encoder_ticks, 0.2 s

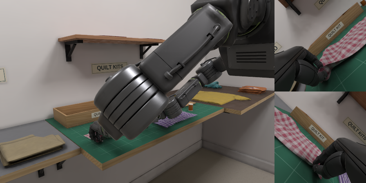R joints 56 3 -110 82 -13 -77 109, 502 102 17, 47 6 -88, 87 11 48, 0, tips 14 32 104, 19 42 106, 3 37 105, -11 38 102, -24 40 92. L joints 5 60 -43 102 -35 -26 95, 500 307 18, 48 -5 -88, -87 10 -48, 0, tips 16 -36 102, 17 -47 104, 4 -36 105, -11 -38 103, -24 -40 91. Torso joints 774. Base. Camera -119 656 336, 73 -65 -19, -67 -75 -2
2682,2078,802,2977,1904,1178,3286,0,14,32,104,19,42,106,3,37,105,-11,38,102,-24,40,92,2105,2728,1557,3210,1651,1753,3131,0,16,-36,102,17,-47,104,4,-36,105,-11,-38,103,-24,-40,91,774,0,0,2048

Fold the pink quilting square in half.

2682,2078,802,2977,1904,1178,3286,0,13,34,103,17,43,105,3,44,105,-11,47,103,-25,47,93,2105,2728,1556,3210,1651,1753,3130,0,13,-33,102,17,-48,104,3,-44,105,-11,-46,103,-25,-48,92,774,0,0,2048
